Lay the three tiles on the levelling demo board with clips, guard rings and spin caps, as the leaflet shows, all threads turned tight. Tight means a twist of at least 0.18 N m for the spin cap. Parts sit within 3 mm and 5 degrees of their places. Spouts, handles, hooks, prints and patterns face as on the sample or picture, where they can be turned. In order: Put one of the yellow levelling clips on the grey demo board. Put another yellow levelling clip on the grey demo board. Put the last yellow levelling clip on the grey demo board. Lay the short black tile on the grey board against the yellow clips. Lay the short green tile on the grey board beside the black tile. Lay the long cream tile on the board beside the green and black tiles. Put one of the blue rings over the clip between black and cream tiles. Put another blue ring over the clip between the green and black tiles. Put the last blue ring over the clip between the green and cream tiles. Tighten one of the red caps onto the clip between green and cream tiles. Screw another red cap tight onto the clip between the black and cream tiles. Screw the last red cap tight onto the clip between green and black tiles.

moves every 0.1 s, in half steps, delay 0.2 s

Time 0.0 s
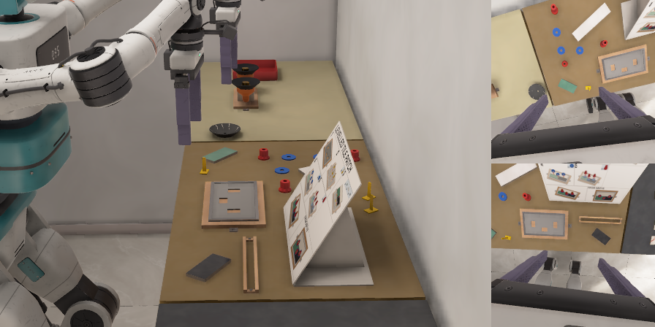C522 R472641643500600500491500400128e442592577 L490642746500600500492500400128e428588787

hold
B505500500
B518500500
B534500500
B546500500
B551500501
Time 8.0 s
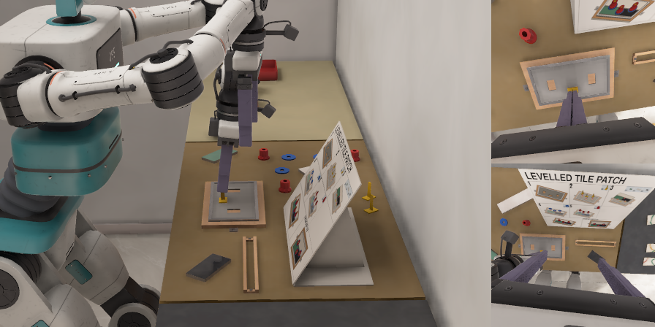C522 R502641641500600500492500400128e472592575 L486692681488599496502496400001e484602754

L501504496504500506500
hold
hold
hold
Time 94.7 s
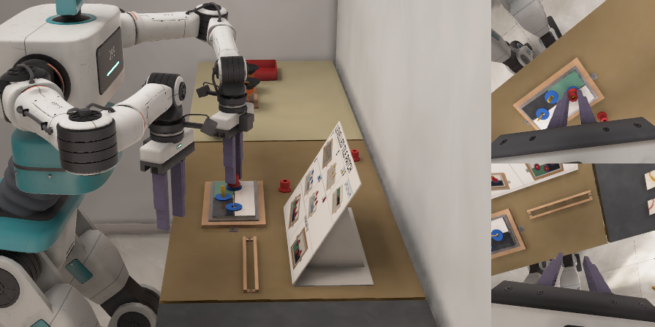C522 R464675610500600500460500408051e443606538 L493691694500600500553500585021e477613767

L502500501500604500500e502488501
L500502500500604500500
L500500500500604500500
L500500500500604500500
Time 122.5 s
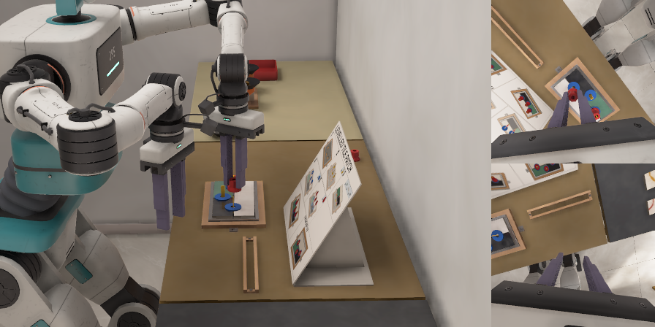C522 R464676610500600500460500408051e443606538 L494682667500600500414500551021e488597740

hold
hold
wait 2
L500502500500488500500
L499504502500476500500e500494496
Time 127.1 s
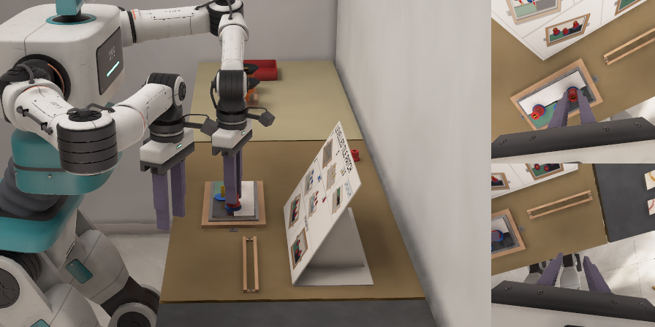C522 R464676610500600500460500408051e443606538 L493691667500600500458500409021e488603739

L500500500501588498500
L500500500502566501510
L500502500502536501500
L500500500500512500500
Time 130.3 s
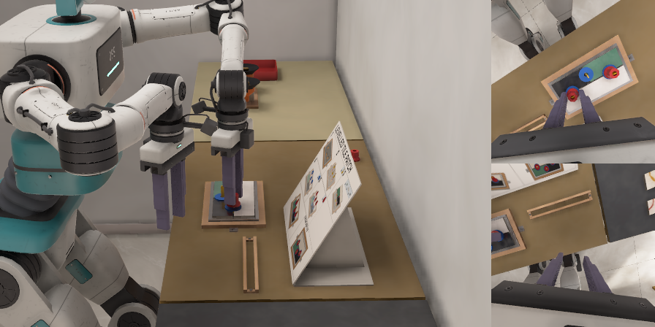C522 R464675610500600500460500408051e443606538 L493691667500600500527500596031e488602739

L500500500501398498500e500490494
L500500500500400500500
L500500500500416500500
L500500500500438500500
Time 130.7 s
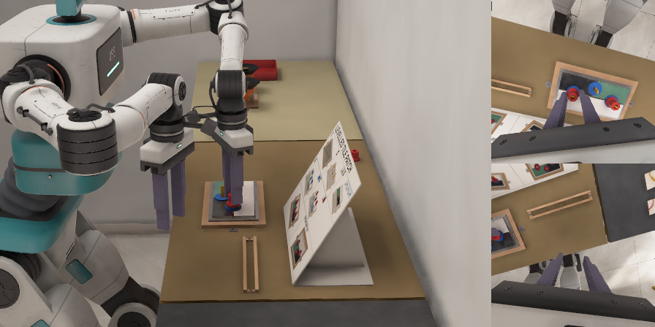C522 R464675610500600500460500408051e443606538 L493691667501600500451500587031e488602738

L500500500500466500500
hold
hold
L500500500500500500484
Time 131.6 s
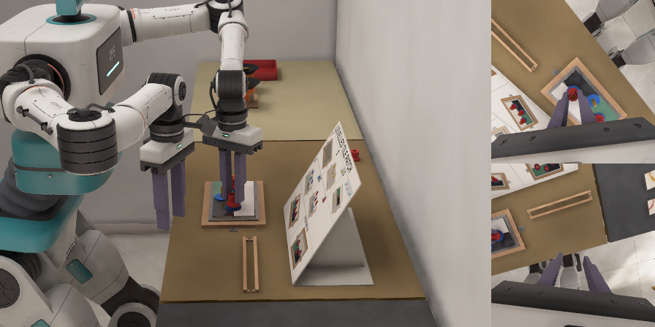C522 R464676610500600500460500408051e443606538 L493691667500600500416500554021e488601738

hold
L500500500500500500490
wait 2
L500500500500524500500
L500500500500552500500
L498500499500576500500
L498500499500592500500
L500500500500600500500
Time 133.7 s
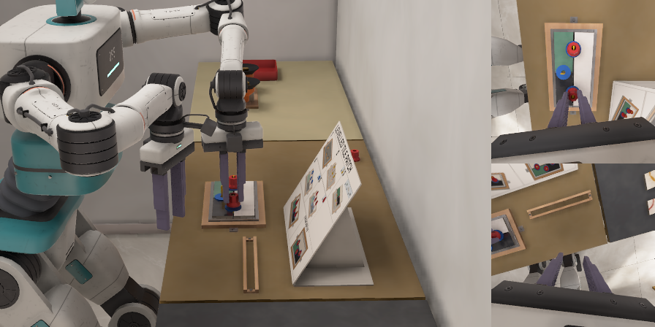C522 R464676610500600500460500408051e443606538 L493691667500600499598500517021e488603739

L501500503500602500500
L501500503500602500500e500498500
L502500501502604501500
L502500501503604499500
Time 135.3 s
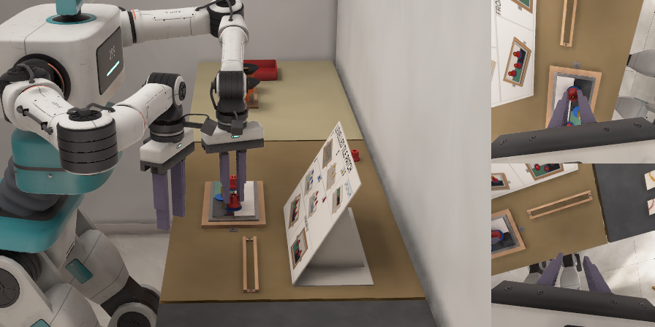C522 R464675610500600500460500408051e443606538 L493691667500600500403500475021e489604739

L500500500500496500500
L500500500500476500500
L500500500500452500500
L500500500500426500500
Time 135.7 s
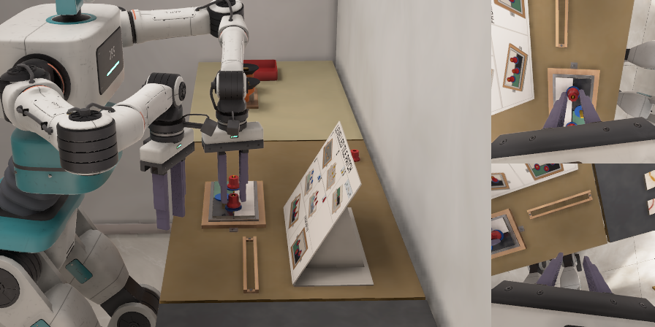C522 R464676610500600500460500408051e443606538 L493691667500600500402500480031e489604739

L500500500500406500500
L500500500500398500500e500496500
L500500500500398500500
L500500500500398500500
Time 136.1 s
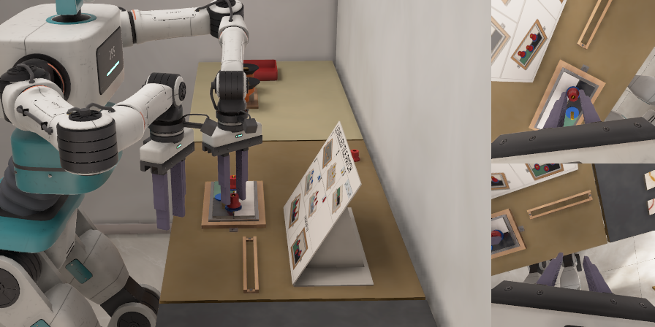C522 R464676610500600500460500408051e443606538 L493691667500600500426500433031e488605739

L500502500500396500500
L500500500500396500500e500494496
L500500500500398500500
L500498500500398500500
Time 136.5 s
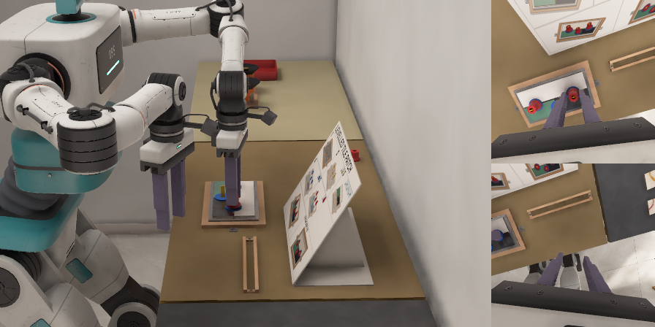C522 R464676610500600500460500408051e443606538 L493692667500600500494500400031e489604739

L500498500500396500500
L500500500500396500500
L500502500500398500500
L500500500500398500500
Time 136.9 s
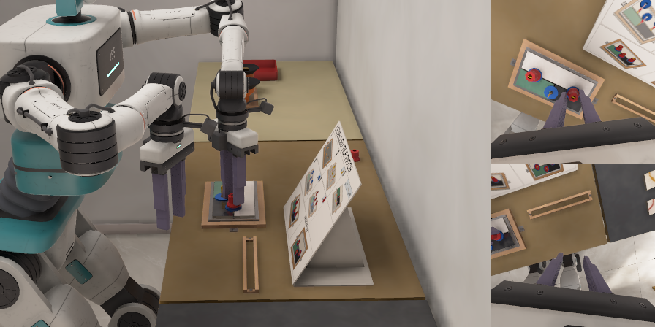C522 R464675610500600500460500408051e443606538 L493691667500600500566500425031e488604739

L500500500500396500500e500494500
L500500500501396498500
L500500500501398498500
L500500500500398500500
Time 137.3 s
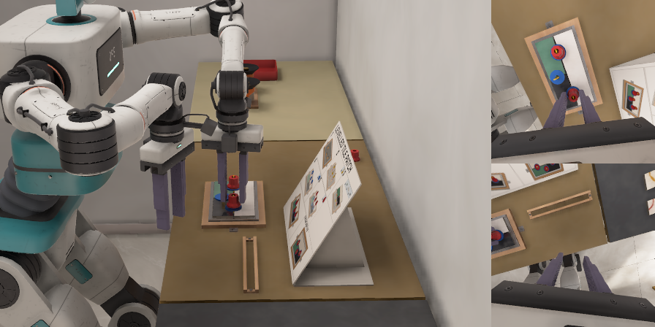C522 R464675610500600500460500408051e443606538 L493691667499600500599501484031e488603739

L500500500498398499500
L500500500500396500500e499492502
L500500500500396500500
L501500498500398500500
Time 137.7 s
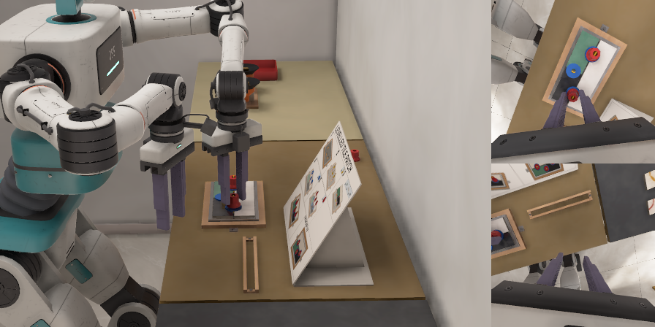C522 R464676610500600500460500408051e443606538 L493691667500600500576500565031e488603739

L500500500500398500500
L500500500500396500500
L500500500500396500500
L500500500500398500500e500494494
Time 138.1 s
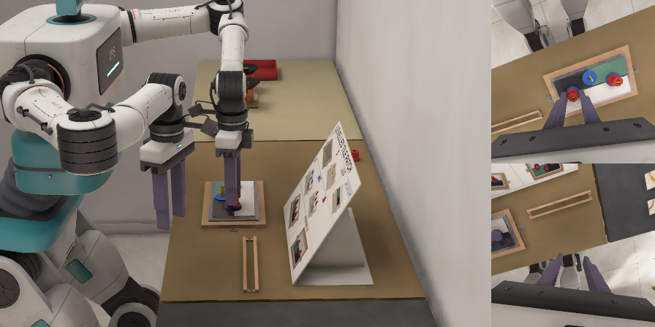C522 R464675610500600500460500408051e443606538 L493691667500600500508500600031e488603739

L500500500500400500500
L500500500500416500500
L500500500500438500500
L500500500500466500500
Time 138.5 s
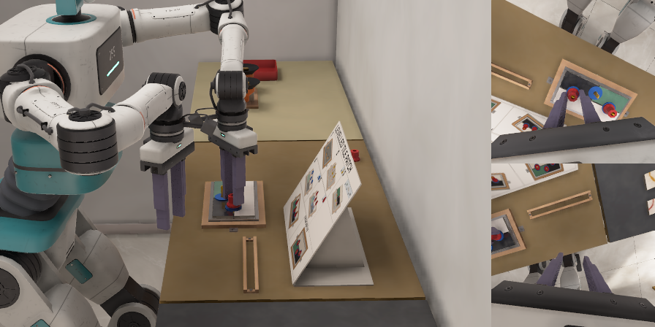C522 R464675610500600500460500408051e443606538 L493691667500600500436500577031e488602739

hold
hold
L500500500500500500484
hold
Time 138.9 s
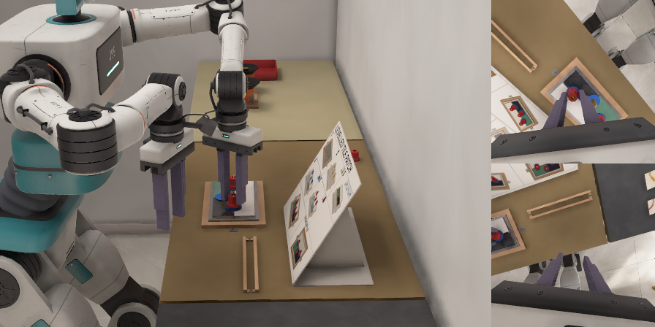C522 R464676610500600500460500408051e443606538 L493691667500600500416500555031e488602739

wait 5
L500500500500500500490
hold
hold
L500500500500524500500
L500500500500552500500
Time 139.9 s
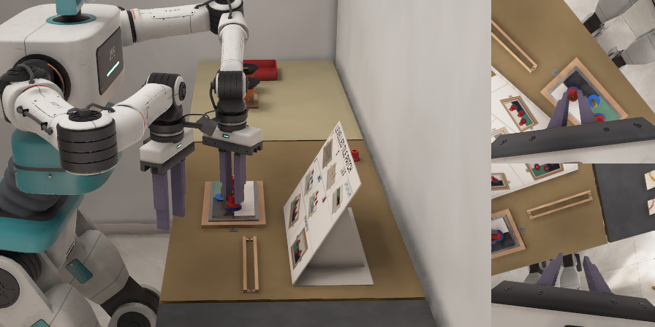C522 R464676610500600500460500408051e443606538 L493691667500600500416500555021e488602739

L500500500500576500500
L500500500500592500500
L500500500500600500500
L500500500500604500500e500498500
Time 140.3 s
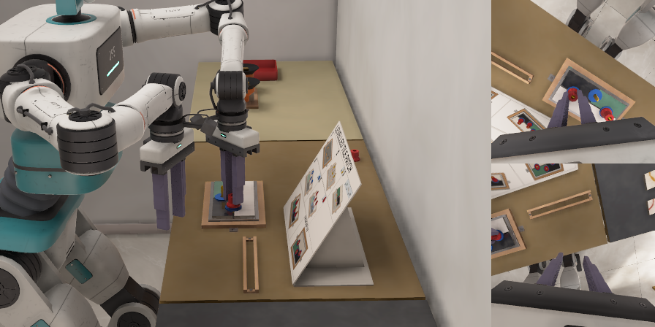C522 R464676610500600500460500408051e443606538 L493691667500600500440500580021e488603739

L500500500500604500500
L500500500500602500500
L500500500500602500500
L500500500500604500500
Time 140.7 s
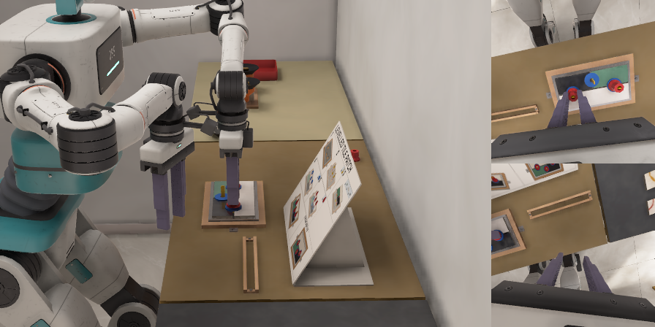C522 R464675610500600500460500408051e443606538 L493692667500600500513500599021e488603739

L499500502500604500500e499496502
L499500502500602500500
L500500500500602500500
L500500500500604500500
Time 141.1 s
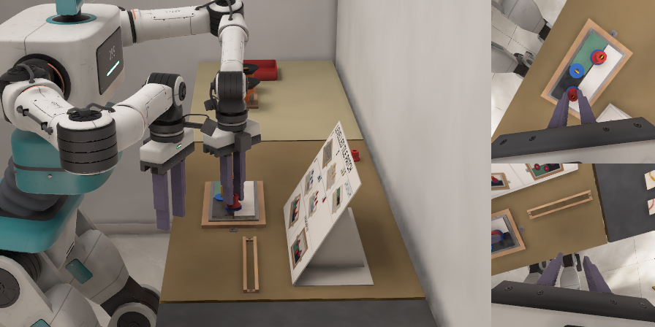C522 R464676610500600500460500408051e443606538 L493692667500600500573500569021e488603739

L500500500500604500500
L499500502502602501500
L499500502502602501500e500496494
L500500500500604500500
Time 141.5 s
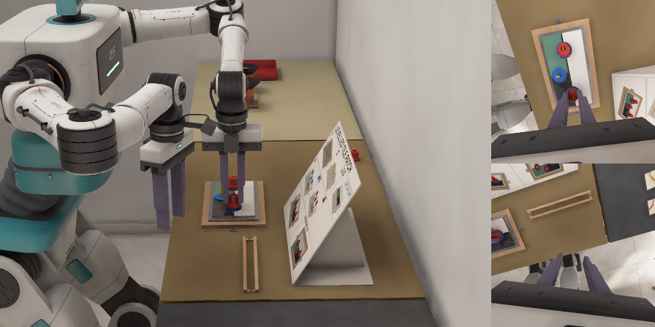C522 R464675610500600500460500408051e443606538 L493692667500600499599500488021e488604739

L500500500500604500500
L500500500500604500500
L500500500502602501500
L502500501502602501500
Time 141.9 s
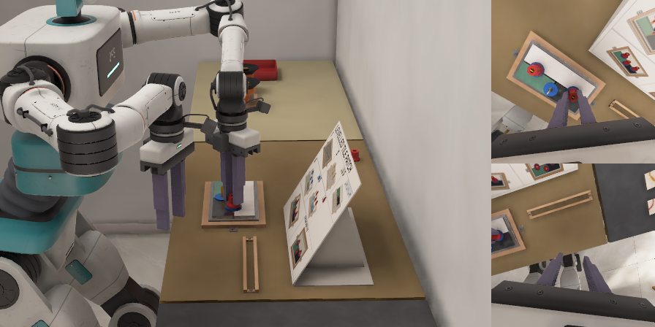C522 R464676610500600500460500408051e443606538 L493692667500600499562500422021e488604739

L500500500500604500500e501496498
L499500502500604500500
L499500502500602500500
L500500500500602500500
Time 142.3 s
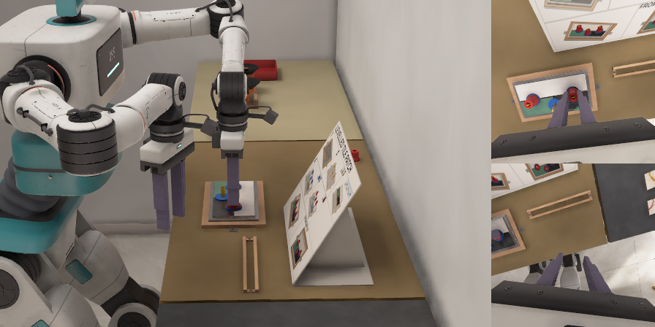C522 R464675610500600500460500408051e443606538 L493692667499600500489500401021e488604739

L500500500500604500500
L500500500501600498500
L500500500501584498500
L500500500500562500510e500494494
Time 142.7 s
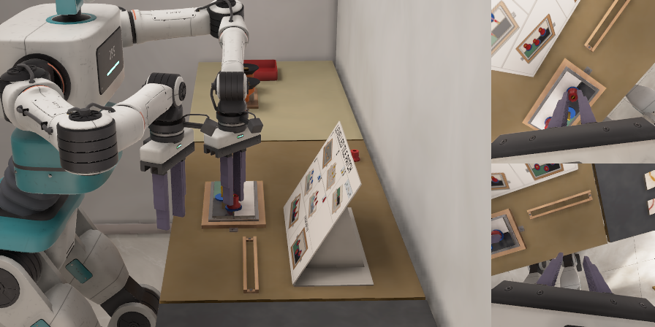C522 R464676610500600500460500408051e443606538 L493692667499600500422499437021e489605739

L500500500502534501500
hold
L500500500500502500500
hold
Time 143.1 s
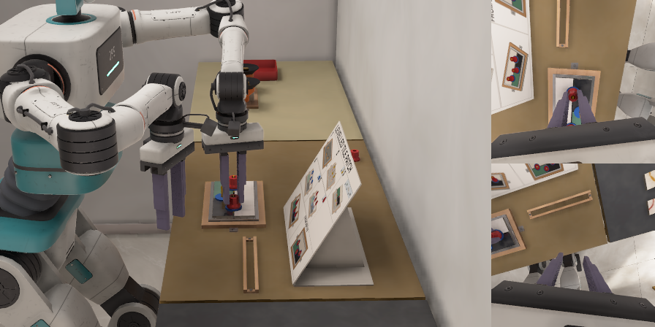C522 R464676610500600500460500408051e443606538 L493692667500600500402500479021e489604739

L500500500
L500500500500496500500
L500500500500476500500
L500500500500450500500
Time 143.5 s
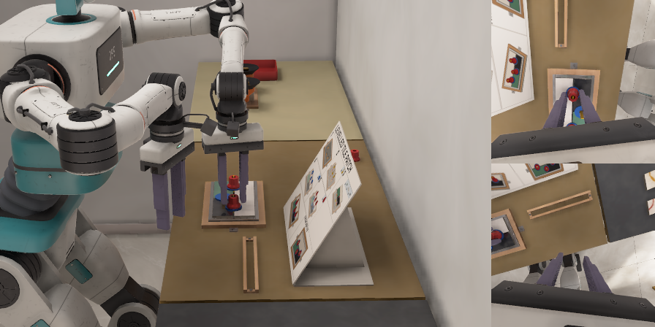C522 R464675610500600500460500408051e443606538 L493692667500600500402500480031e489604739

L500500500500426500500
L500500500500408500500
L500500500500398500500
L500500500500396500500
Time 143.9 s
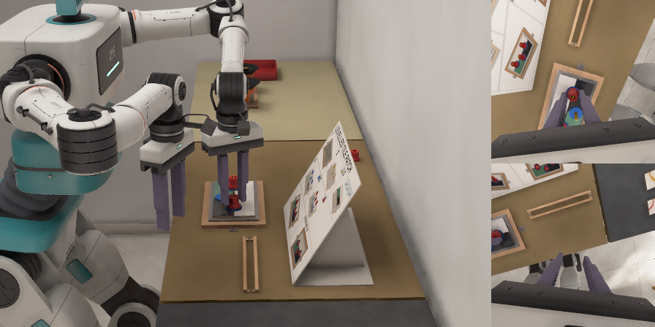C522 R464675610500600500460500408051e443606538 L493692667500600500415500448031e489604739

L500500500500396500500e499492502
L499500502500398500500
L500500500500398500500
L500500500500396500500
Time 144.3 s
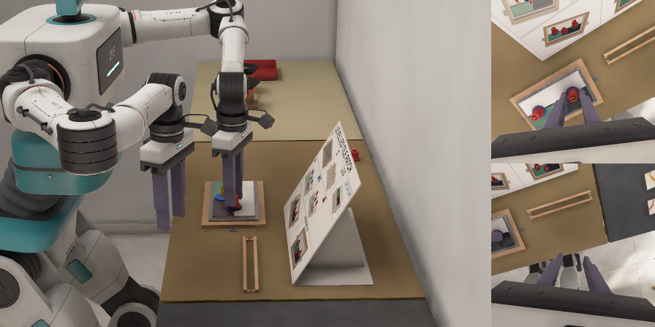C522 R464676610500600500460500408051e443606538 L493692667500600500466500406031e489604739

L500500500500396500500
L500500500500398500500
L500500500500398500500
L500500500500396500500e500496500
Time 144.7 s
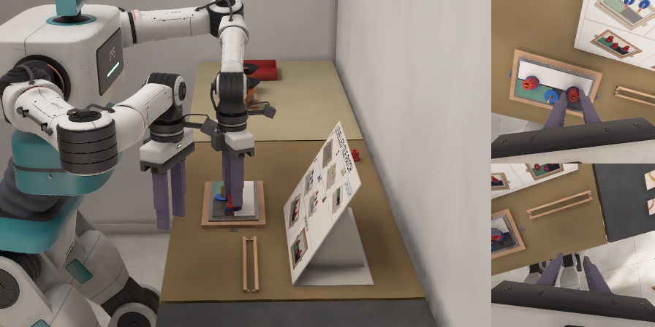C522 R464675610500600500460500408051e443606538 L493692667500600500551500414031e488604739

L500500500500396500500
L500500500500398500500
L500500500500398500500
L500500500501398498500e500496500
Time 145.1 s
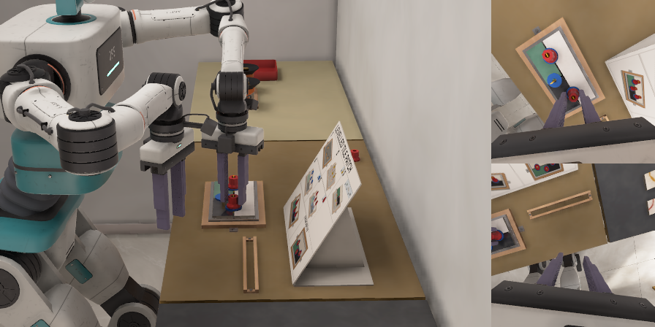C522 R464675610500600500460500408051e443606538 L493692667500600500597500474031e488604739

L500500500501396498500
L500500500500396500500
L500500500500398500500e500496500
L500500500500398500500
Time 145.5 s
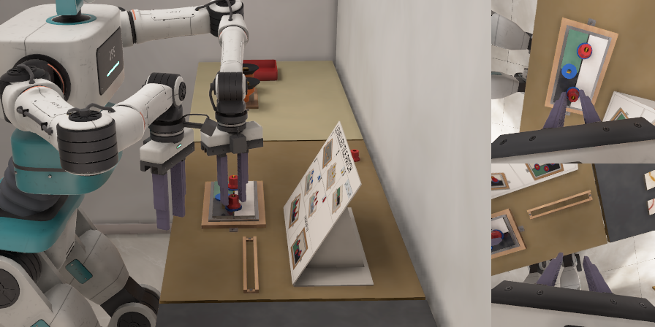C522 R464676610500600500460500408051e443606538 L493692667500600500587500550031e488604739

L500498500500396500500
L500500500500396500500
L500500500500398500500e500496500
L500500500500398500500
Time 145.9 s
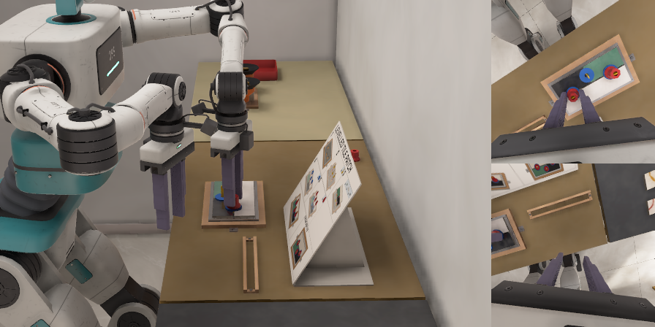C522 R464675610500600500460500408051e443606538 L493692667500600500527500596031e488603739

L500500500501396498500
L500500500500400500500
L500500500500418500500e500492496
L500500500500438500500
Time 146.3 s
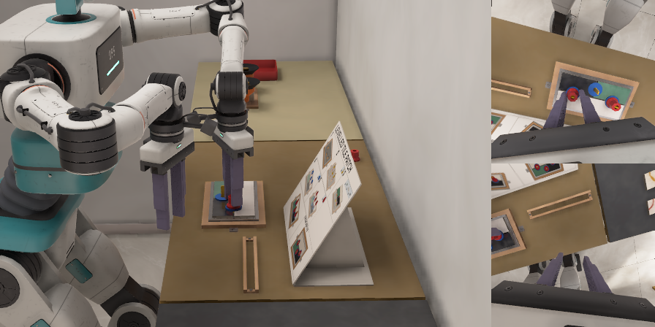C522 R464676610500600500460500408051e443606538 L493692667500600500451500587031e489603739

L500500500500466500500
L500500500500488500500
hold
L500500500500500500484
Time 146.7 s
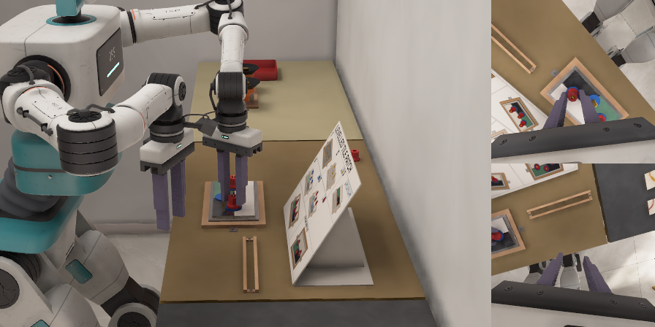C522 R464676610500600500460500408051e443606538 L493692667500600500417500556031e488602738

hold
hold
hold
hold
hold
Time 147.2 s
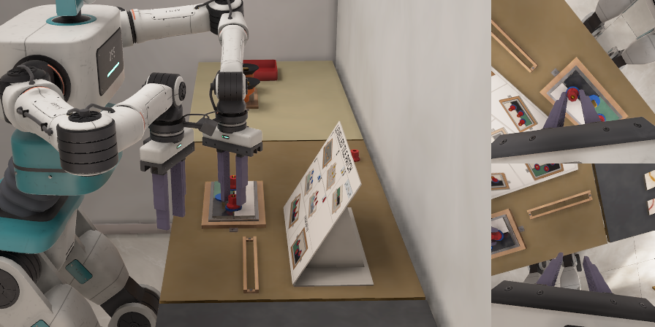C522 R464675610500600500460500408051e443606538 L493692667500600500416500555028e488602738

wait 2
L500500500501516498490
L498500499501534496500
L498500499501546496500
L498500499501558498500
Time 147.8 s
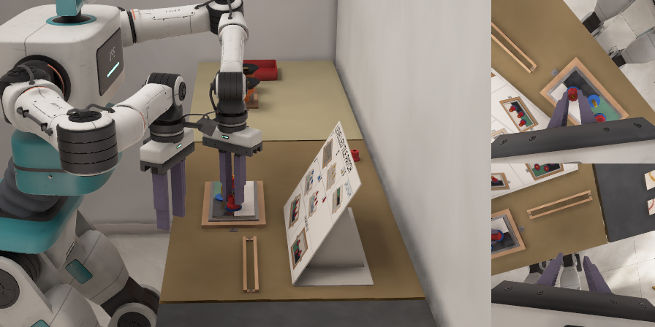C522 R464676610500600500460500408051e443606538 L493692667501600500419500559022e488602738

L498500499502578501500
L498500499502596501500
L500500500502606501500
L500500500502608501500e500498500
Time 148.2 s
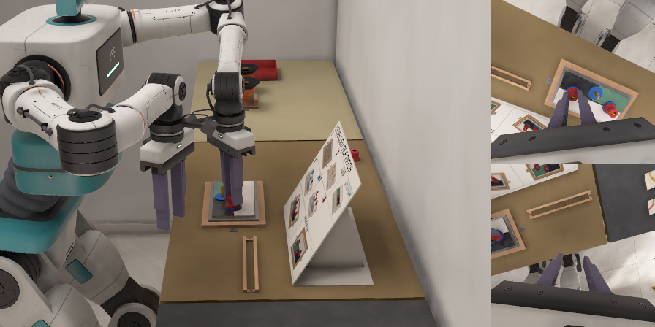C522 R464676610500600500460500408051e443606538 L493692667503600500453501588021e488602738

L499500502502608501500
L499500502502608501500
L499500502504606500500
L499500502504606500500
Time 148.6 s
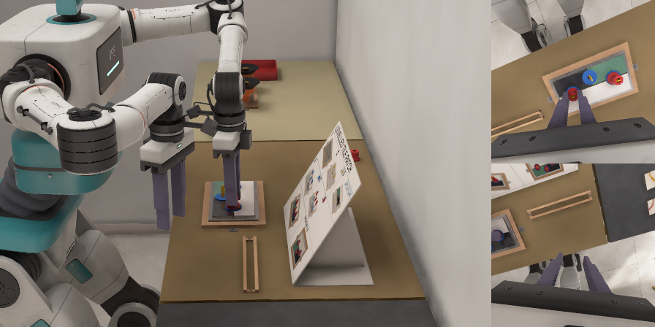C522 R464675610500600500460500408051e443606538 L493692667503600500531500595021e488602739

L499500502502608501500e500496496
L499500502502608501500
L499500502504608500500
L499500502504608500500
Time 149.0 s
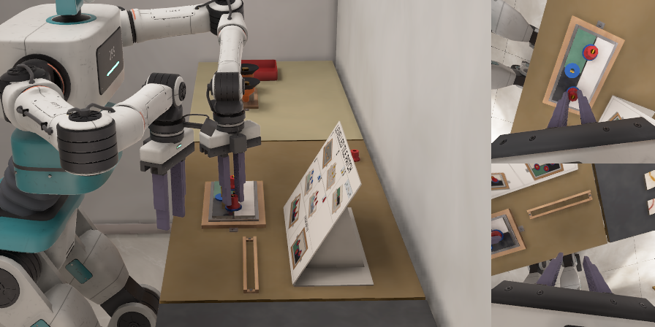C522 R464676610500600500460500408051e443606538 L493692667502600499590498543021e488602739

L501500503504606500500
L501500503504606501500
L502500501504608500500
L502500501503608499500e500496494
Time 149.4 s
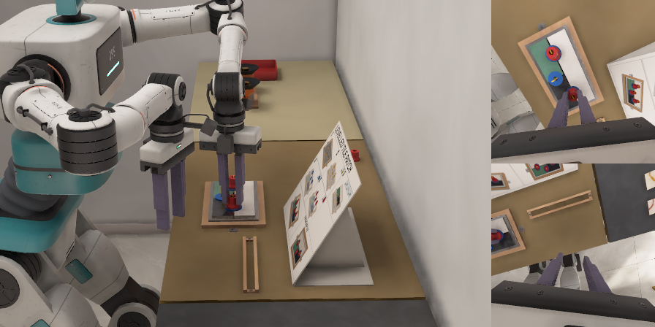C522 R464676610500600500460500408051e443606538 L493692667502600499593498464021e488603739

L502500501503608499500
L502500501503608499500
L500500500503606499500
L500500500503606499500
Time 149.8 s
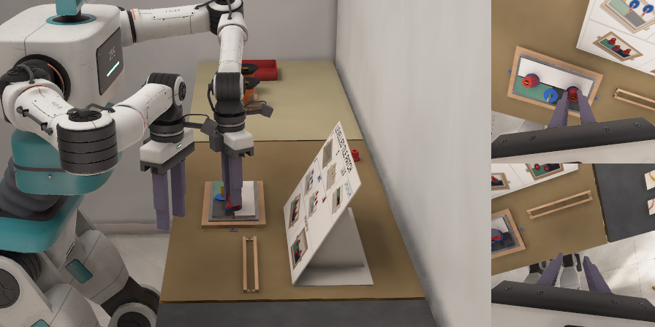C522 R464676610500600500460500408051e443606538 L493692667502600499538499407021e488602739

L500500500503608499500e500494494
L500500500503608499500
L500500500503608497500
L500500500503606497500
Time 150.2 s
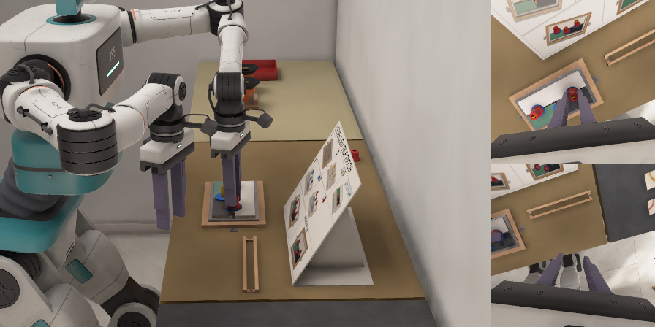C522 R464676610500600500460500408051e443606538 L493692667501600499459500409021e488603739

L500500500504588500500
L500500500503566499500
L500500500503540499500
hold
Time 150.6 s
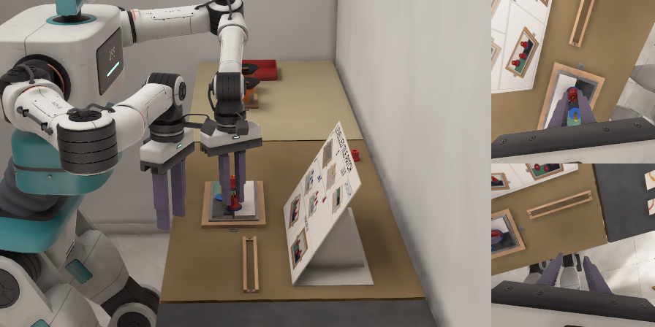C522 R464676610500600500460500408051e443606538 L493692667501600500408501460021e488603739

hold
L498500499
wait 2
L498500499501502498510
L498500499501502498509
hold
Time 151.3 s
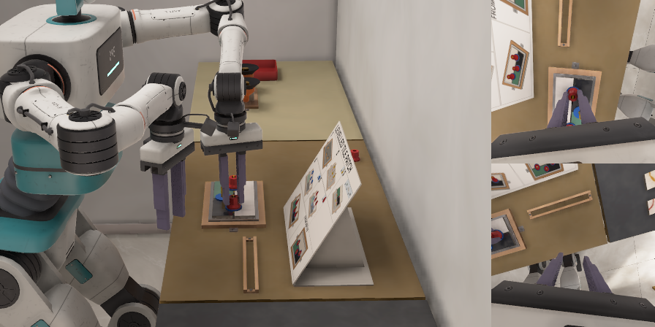C522 R464676610500600500460500408051e443606538 L493692667502600500403502475022e489603738

hold
hold
hold
L502494501
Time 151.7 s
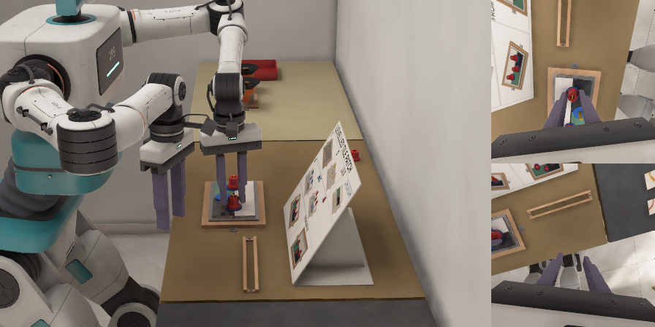C522 R464676610500600500460500408051e443606538 L493692667502600501403502476031e489603738

L500482500
L506466507498496499505
L518450520498488499500
L540456541496476500500e485476550
L562478567494462500500e478484567
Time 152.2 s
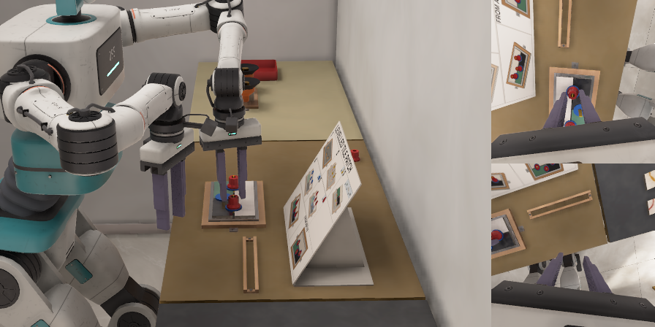C522 R464676610500600500460500408051e443606538 L493689667503600500403503475031e488601739

L577496584493452497500e473498575
L582502588493448497500
L583500589493448495500
L581500590496448494500
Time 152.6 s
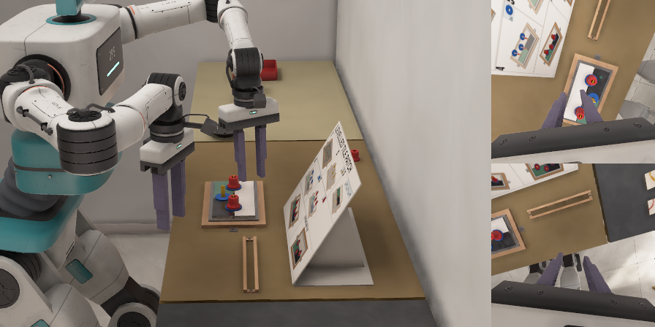C522 R464676610500600500460500408051e443606538 L506683680504600496413502451036e484597753

L581502590496448494500
L582502588496448494500
L582500588497448492500
L582500588497450492500
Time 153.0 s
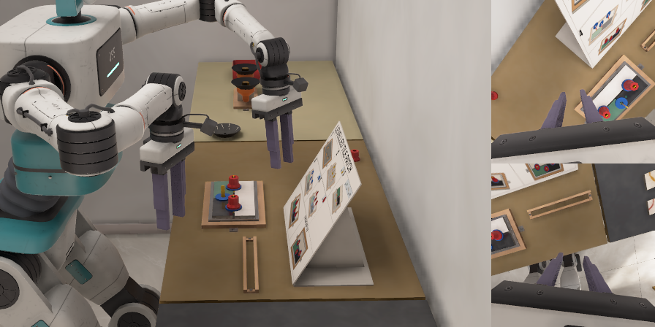C522 R464675610500600500460500408051e442606538 L524683700509599494439501421036e478600765

L582502588497450490500e494502510
L582502588497448490500e499498502
L583500589499448491500e505502493
L583500589499448491500e512512485
